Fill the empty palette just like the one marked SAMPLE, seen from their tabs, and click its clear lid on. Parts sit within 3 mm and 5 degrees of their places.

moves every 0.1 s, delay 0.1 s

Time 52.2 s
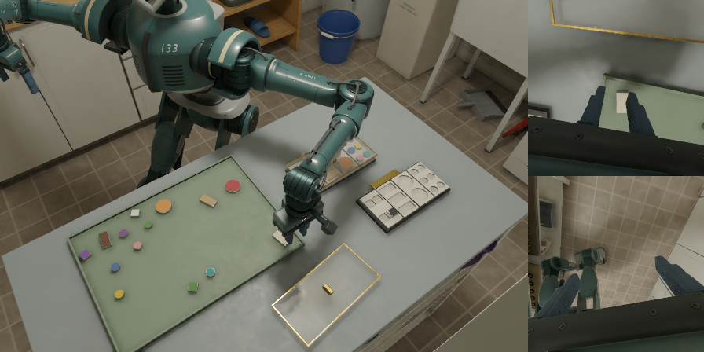C553 R321701486501600500412501547110e308678552 L510726372500600499417500445032e551674436

L434500479
L434500479
L433500479
Re500500499 L433500479e454496459
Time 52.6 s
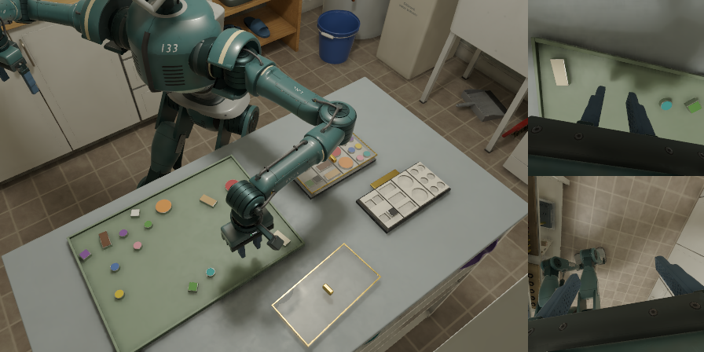C553 R321701486501600500412501547110e308678552 L481726364501600500417500445032e535674417

L434500479e449495462
L434499479e447497467
L433500479499499500500e442500471
L433500479e438500476
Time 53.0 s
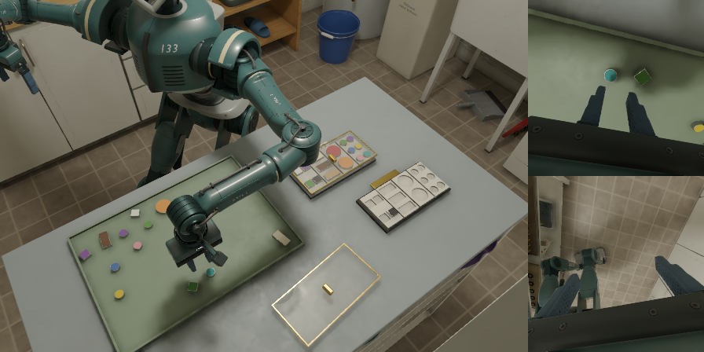C553 R321701486501600500412501547110e308678552 L456726356500600500417500445032e518672405

L433500478e432499481
L434499478e428500487
L440500480499500501500e432500495
L448502483e435501501
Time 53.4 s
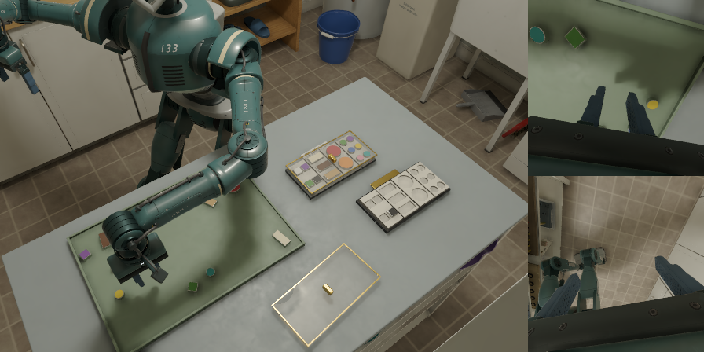C553 R321701486501600500412501547110e308678552 L425727347500600500417500444032e482672396

L461507486e446504505
L473512490
L487511494
hold
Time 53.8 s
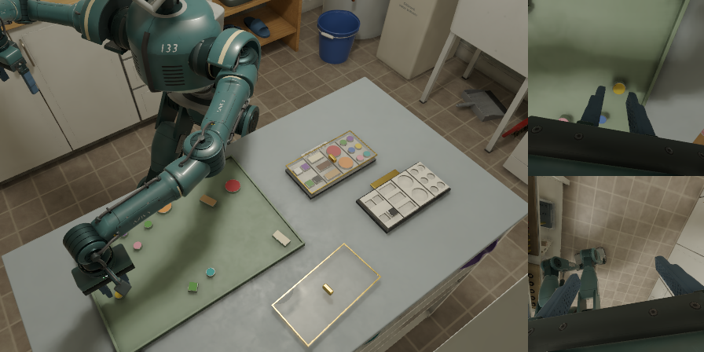C553 R321701486501600500412501547110e308678552 L412730343500600500417500444032e463674398

hold
hold
hold
L500508499
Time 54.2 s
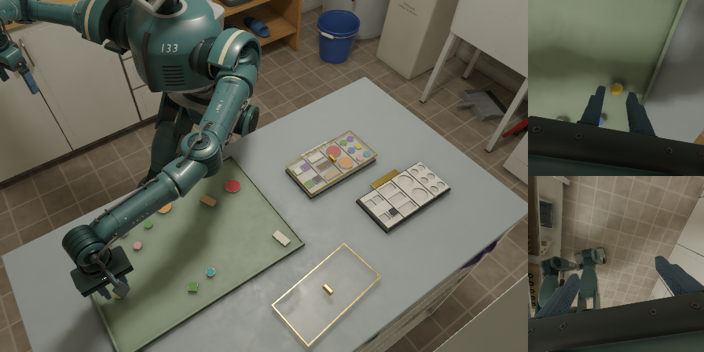C553 R321701486501600500412501547110e308678552 L412731343500600499417499444032e463674398

L500515500
L500515500
L500510500
L500505500
